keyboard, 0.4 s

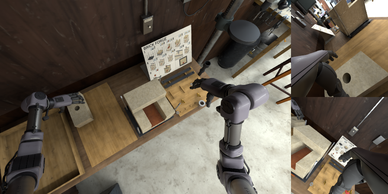R 269 572 234, 0 100 0, -51 0 86, 96, tips 15 -12 123, 26 104 125, 5 107 125, -16 106 122, -40 102 103. L -486 807 247, -5 100 2, -86 -3 -51, 96, tips 15 30 112, 28 -123 113, 5 -125 114, -18 -124 110, -43 -118 90. Base. Head 0 68. Camera 934, 0 93 37, 100 0 0

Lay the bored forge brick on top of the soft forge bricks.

R> x1 L> a1 f11 w1
